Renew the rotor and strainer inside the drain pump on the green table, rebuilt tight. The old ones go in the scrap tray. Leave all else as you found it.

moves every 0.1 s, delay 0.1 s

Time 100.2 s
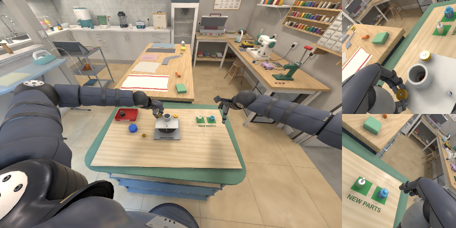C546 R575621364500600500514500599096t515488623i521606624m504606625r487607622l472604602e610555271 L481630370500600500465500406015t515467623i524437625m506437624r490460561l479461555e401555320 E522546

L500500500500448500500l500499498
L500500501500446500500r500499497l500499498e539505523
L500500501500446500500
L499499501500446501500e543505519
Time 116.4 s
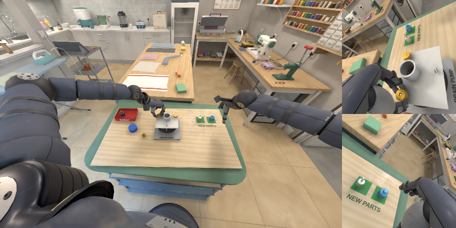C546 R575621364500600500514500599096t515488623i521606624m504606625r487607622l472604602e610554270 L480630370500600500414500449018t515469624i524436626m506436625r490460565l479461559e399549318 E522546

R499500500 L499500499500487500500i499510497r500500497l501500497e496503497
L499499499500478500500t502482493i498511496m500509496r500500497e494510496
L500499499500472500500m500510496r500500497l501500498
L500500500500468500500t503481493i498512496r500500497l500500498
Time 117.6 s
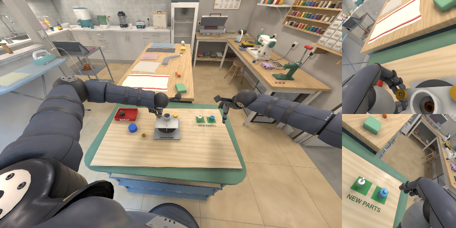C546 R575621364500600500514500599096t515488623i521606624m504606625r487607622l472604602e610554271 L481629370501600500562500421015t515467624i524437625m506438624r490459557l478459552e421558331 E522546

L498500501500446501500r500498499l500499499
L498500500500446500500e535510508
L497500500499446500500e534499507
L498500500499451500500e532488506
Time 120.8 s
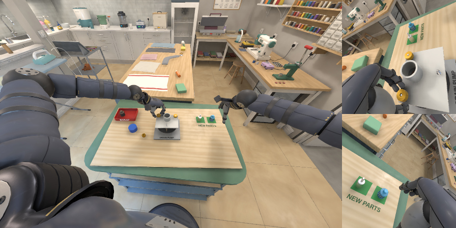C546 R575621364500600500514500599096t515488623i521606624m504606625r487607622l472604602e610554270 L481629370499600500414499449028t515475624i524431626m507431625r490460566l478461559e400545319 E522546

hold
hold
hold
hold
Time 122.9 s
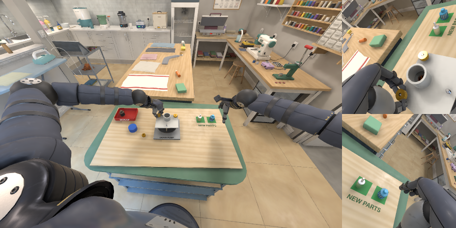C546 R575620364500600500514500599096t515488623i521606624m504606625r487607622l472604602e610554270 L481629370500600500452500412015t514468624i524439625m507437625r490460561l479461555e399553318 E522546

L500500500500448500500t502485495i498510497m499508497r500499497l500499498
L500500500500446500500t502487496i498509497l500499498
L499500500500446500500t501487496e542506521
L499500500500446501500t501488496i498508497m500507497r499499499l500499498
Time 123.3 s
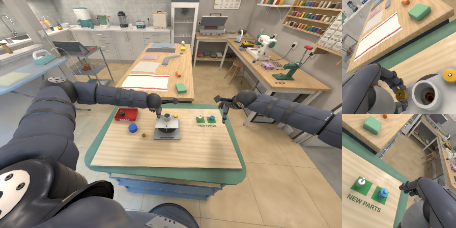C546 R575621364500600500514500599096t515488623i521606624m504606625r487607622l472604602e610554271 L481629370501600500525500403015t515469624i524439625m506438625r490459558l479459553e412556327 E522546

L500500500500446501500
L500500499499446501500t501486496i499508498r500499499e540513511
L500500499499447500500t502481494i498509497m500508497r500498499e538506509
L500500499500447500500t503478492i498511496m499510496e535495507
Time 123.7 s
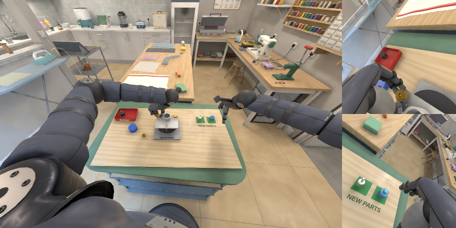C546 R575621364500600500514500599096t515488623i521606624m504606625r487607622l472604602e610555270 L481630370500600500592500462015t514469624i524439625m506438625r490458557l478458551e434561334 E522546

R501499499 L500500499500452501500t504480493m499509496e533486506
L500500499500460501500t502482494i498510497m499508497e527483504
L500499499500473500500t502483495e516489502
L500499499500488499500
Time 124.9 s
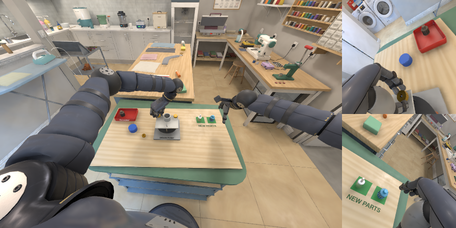C546 R575621364500600500514500599096t515488623i521606624m504606625r487607622l472604602e610555270 L481627370500600500599500513019t515472625i524438626m506438625r490457556l478458551e442549335 E522546

R499499500 L498497500500550500500t500504500i500494500m500495500r500501502l500501501
L499500501500550500500t500502500m500496500r500500504l500502505
L500502502500550500500r500501504l500501504
L501503500500550500500r500502506l501502504
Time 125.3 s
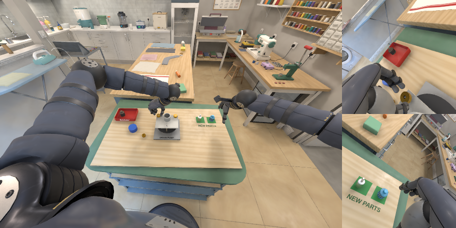C546 R575621364500600500514500599096t515488623i521606624m504606625r487607622l472604602e610555271 L480626370500600500581500441028t515475624i524432626m506432625r490458559l478460553e430544333 E522546

R500500499 L502504499500550500500r500502505l501501504
L502504498500550500500r500501504l501501504e456508484
L501501499500550499500e454510480
R500500500 L499500500500550499500t500501500r500500502
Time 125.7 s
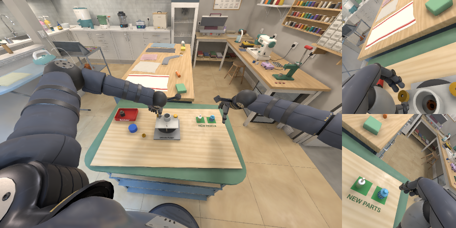C546 R575621364500600500514500599096t515488623i521606624m504606625r487607622l472604602e610555271 L481628370499600499518499402028t515474624i524431626m506432625r490460565l479461558e412546326 E522546

L499500501500551499500l500500501e463509478
L499500501501546499500
L499501501501537499500
L500502501500531500500
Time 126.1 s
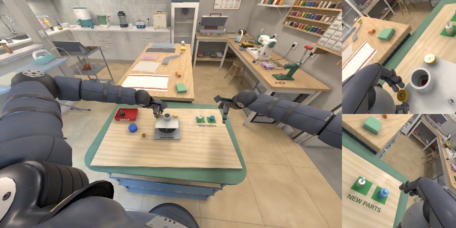C546 R575621364500600500514500599096t515488623i521606624m504606625r487607622l472604602e611555270 L481628370500600500449500414029t515475624i524431626m506432625r490460566l479461559e400548319 E522546

L500503501500529500500
L499503501500527500500
L499502501500524500500e499507500
L500501501500518500500
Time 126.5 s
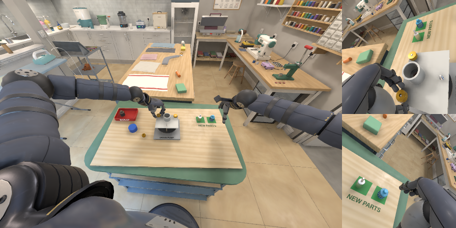C546 R575621364500600500514500599096t515488623i521606624m504606625r487607622l472604602e610555270 L481629370500600500420499439029t515475624i524431626m506432625r490460566l479461559e400546318 E522546

hold
hold
L500500499
Li500503499m501501500
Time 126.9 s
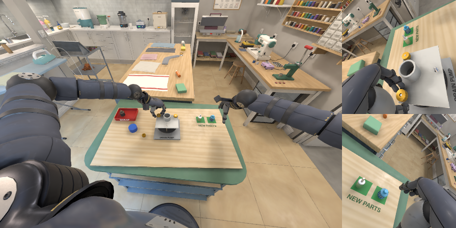C546 R575621364500600500514500599096t515488623i521606624m504606625r487607622l472604602e610555270 L481629370500600500412500453029t515475624i524431626m506432625r490460566l479461559e400549319 E522546

Lt500495500i500507499m501505500
L499500499500499499500m500505500
L499500499500498499500i500504500m500505500
L499500499500497500500t500496500i500499500
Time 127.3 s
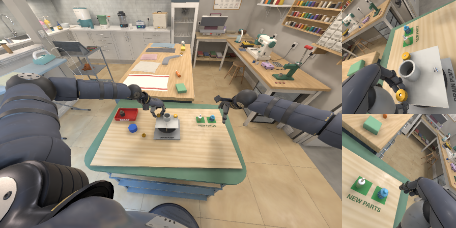C546 R575621364500600500514500599096t515488623i521606624m504606625r487607622l472604602e610555270 L481629370500600500412500452020t515471624i524436625m506436626r490460566l479461559e399549318 E522546

L499500499500497501500t500495498i499503499m500503498r500500499
L499500499500497500500t501486496i499508498m499508497r500500497l500499498
L499500499500491500500t502485495i499510497m499510496l501500497e497504498
L499500499500481501500t502483495i499510497m499511496r500500497l501499497e495510497
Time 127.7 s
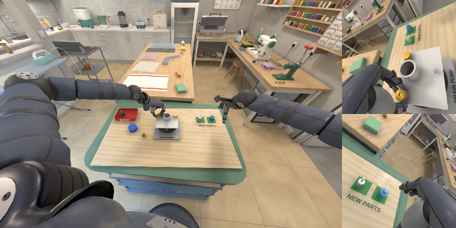C546 R575621364500600500514500599096t515488623i521606624m504606625r487607622l472604602e610555270 L481629370500600500415500447017t515469624i524437625m506436625r490460564l478461558e398549318 E522546

L499500499500474500500t502485495m500510496r500500497l501499497
L499500499500469500500t503482494i498510497m500511495r500500497
L499500499500467500500t503480493i497512496m500512495r500500497l500500498
L499500500500464500500r500500497l500500498
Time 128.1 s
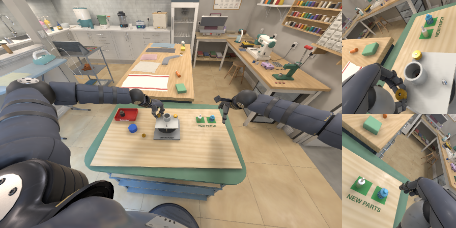C546 R575621364500600500514500599096t515488623i521606624m504606625r487607622l472604602e610555270 L481630370500600500443500418015t515467623i524437625m506437625r490460561l479460555e398553318 E522546

L499500500500456500500l500500498
L499500500500449501500t503480492r500499497l500499498e530504521
L499500500500446501500t502482493i498511496m500510495l500499498
L499500500500446501500t502480492i498512496m500511495e543503523
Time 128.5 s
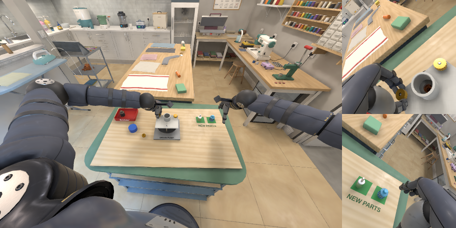C546 R575621364500600500514500599096t515488623i521606624m504606625r487607622l472604602e610555271 L481629370500600500508500400015t516468624i523437625m506438625r490459558l479459552e410555326 E522546

L499500500500446500500t501487496i499508497m500507497r499499499l500499499
R499499500 L499500500500446500500
L499500499499447501500t501486496i499507498r499499499e539511512
L500500500499447501500t501484495i499508498r500499499
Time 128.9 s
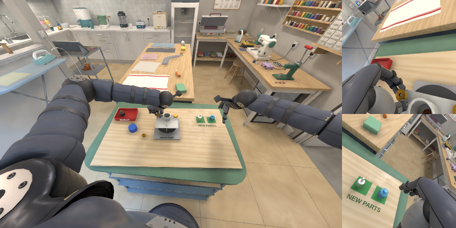C546 R575621364500600500514500599096t515488623i521606624m504606625r487607622l472604602e610554271 L481629370501600500578499437016t515469624i524438625m507438625r490458556l478458551e428559333 E522546

L500500500500447501500t501481494m499508497e535505507
L500500499500449500500t502479492i498510497m499509496e532490506
R500500499 L499500499500457500500t503478492m499510496e527485505
L499499499500468500500t503477492i498512496m500511496e519486503
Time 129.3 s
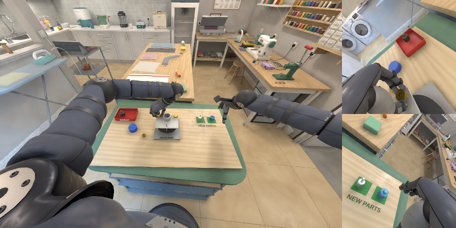C546 R575621364500600500514500599096t515488623i521606624m504606625r487607622l472604602e610555270 L481629370500600500599500510015t515468623i524438625m506438625r490457556l478458551e442558335 E522546

L499497499500483500500e511488502
L499495499500494500500
L499494499t501484495i498508498m499508497r500499500e502492500
L499494500t501486496i498507498m499506497e501492500
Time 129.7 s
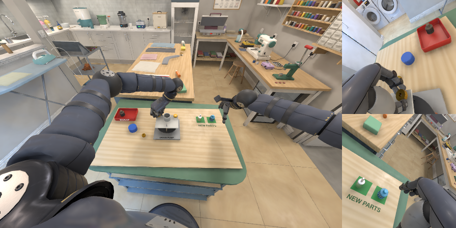C546 R575621364500600500514500599096t515488623i521606624m504606625r487607622l472604602e610554270 L481628370500600500594500533015t515469624i525439625m507439625r490457556l478458551e445553335 E522546

Le500495500
Lt502489497i499505498m500505498
hold
hold
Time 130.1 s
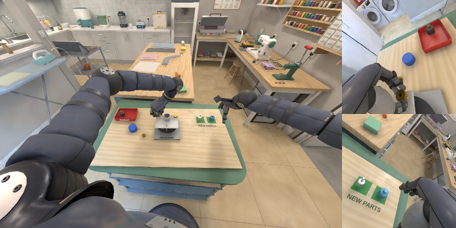C546 R575621364500600500514500599096t515488623i521606624m504606625r487607622l472604602e610555270 L481627370500600500595500532016t515470624i524439625m506438625r490457556l478458551e445552335 E522546

Lt501487496i498506498
Lt501485496i498507498m500506498
L500494499500501500500e501493500
L499485499500502500500t502484495i499508498m500507497e500482499
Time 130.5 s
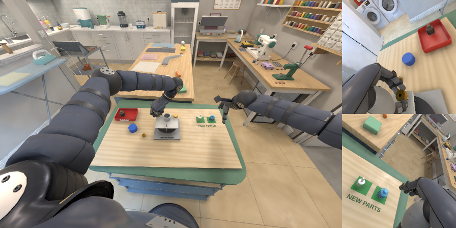C546 R575621364500600500514500599096t515488623i521606624m504606625r487607622l472604602e610555270 L481627370500600500595500532016t515469624i524438625m506438625r490457556l478458551e445552335 E522546

L495483498500509500500e493480498
L488488497500519500500t502486496i499507498m500507497e482484497
L480500496500532500500t502488497m500506498e470488495
L474512496500542500500t502487496m500507497e460496493
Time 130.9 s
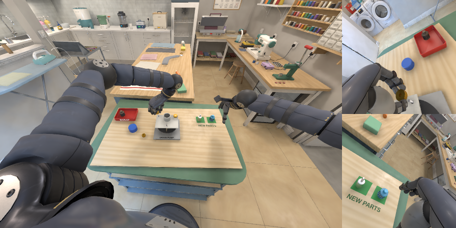C546 R575621364500600500514500599096t515488623i521606624m504606625r487607622l472604602e610555271 L477621369500600500599500511016t514469624i524438625m506438625r490457556l478458551e437544334 E522546

L471524495500548500500t502486496e454502490
L471532494500550500500t502485495i498508497e448516486
L473538494500547500500t502486496e446526482
L475544495500542500500i499507498e452529480
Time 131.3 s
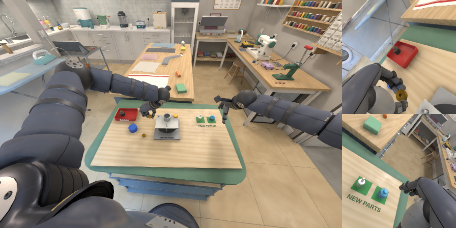C546 R575621364500600500514500599096t515488623i521606624m504606625r487607622l472604602e610555270 L466631367500600500587500450016t514469624i524438625m507438625r490457556l478458551e421547330 E522546

L481544497500532500500e468525483
L488541498501520500500t503484495i499508498e482524489
L495532499501510500500e494522495
L498522500t502485495
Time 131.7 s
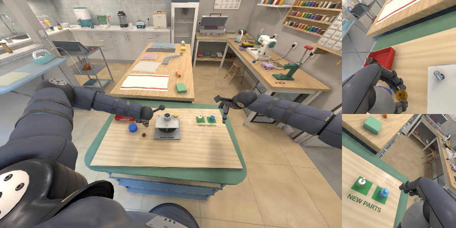C546 R575621364500600500514500599096t515488623i521606624m504606625r487607622l472604602e611555270 L458651366500600500551500414016t515469624i524438625m507438625r490457556l478458551e407560323 E522546

L500512500t502489497i498506498m499505498
L500505500t501492498i498505498m500504498
hold
R499499500 L499500500
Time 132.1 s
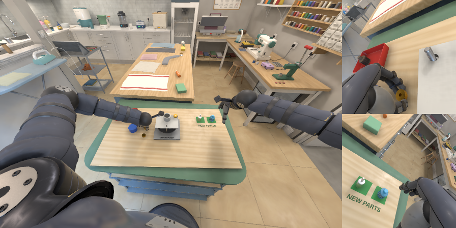C546 R575621364500600500514500599096t515488623i521606624m504606625r487607622l472604602e610555270 L458656366500600500550500414016t515469624i523438625m506438625r490457556l478458551e407562324 E522546

Lt502489497i499506498m500505498
L500500500500501500500t501495498i500503499m500502499
R501500500 L501500500500502500500t500501500i500499500m499500500
L500500500500503500500t500502500i500498500m500498500
